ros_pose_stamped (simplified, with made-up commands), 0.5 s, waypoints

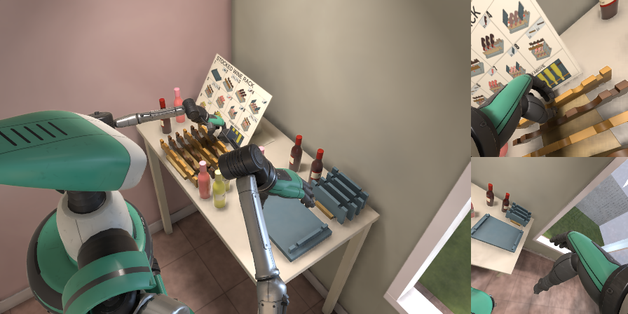R 397 -153 437, 0 0 -100, 100 0 0, 96, tips 15 -12 123, 21 106 124, 4 106 125, -13 107 122, -28 104 102. L 513 505 57, -1 0 -100, -98 -21 1, 17, tips 15 -31 124, 23 -63 125, 6 -64 125, -10 -40 66, -21 -39 59. Base. Camera 87 -576 1093, 31 64 -70, 91 -42 1
right_pose: {position: {x: 0.3965, y: -0.1527, z: 0.4373}, orientation: {x: -0.707, y: -0.707, z: -0.003, w: 0.000}}
right_gripper: {position: 0.0960}
right_thumb: {thumb_x: 0.0149, thumb_y: -0.0121, thumb_z: 0.1231}
right_index: {index_x: 0.0211, index_y: 0.1057, index_z: 0.1242}
right_middle: {middle_x: 0.0039, middle_y: 0.1063, middle_z: 0.1253}
right_ring: {ring_x: -0.0125, ring_y: 0.1067, ring_z: 0.1216}
right_little: {little_x: -0.0282, little_y: 0.1044, little_z: 0.1022}
left_pose: {position: {x: 0.5131, y: 0.5052, z: 0.0565}, orientation: {x: 0.777, y: -0.630, z: -0.005, w: 0.001}}
left_gripper: {position: 0.0171}
left_thumb: {thumb_x: 0.0150, thumb_y: -0.0311, thumb_z: 0.1241}
left_index: {index_x: 0.0233, index_y: -0.0628, index_z: 0.1250}
left_middle: {middle_x: 0.0059, middle_y: -0.0637, middle_z: 0.1247}
left_ring: {ring_x: -0.0097, ring_y: -0.0400, ring_z: 0.0658}
left_little: {little_x: -0.0214, little_y: -0.0391, little_z: 0.0594}
base: {forward: 0.0000, left: 0.0000, turn_left: 0.000}

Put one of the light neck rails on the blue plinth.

right_pose: {position: {x: 0.3965, y: -0.1528, z: 0.4373}, orientation: {x: -0.707, y: -0.707, z: -0.003, w: 0.000}}
right_thumb: {thumb_x: 0.0149, thumb_y: -0.0120, thumb_z: 0.1231}
left_pose: {position: {x: 0.5130, y: 0.5054, z: 0.0408}, orientation: {x: 0.777, y: -0.630, z: -0.005, w: 0.000}}
left_gripper: {position: 0.0000}
left_thumb: {thumb_x: 0.0163, thumb_y: -0.0443, thumb_z: 0.1201}
left_index: {index_x: 0.0230, index_y: -0.0562, index_z: 0.1234}
left_middle: {middle_x: 0.0059, middle_y: -0.0576, middle_z: 0.1230}
left_ring: {ring_x: -0.0099, ring_y: -0.0400, ring_z: 0.0618}
left_little: {little_x: -0.0203, little_y: -0.0391, little_z: 0.0556}
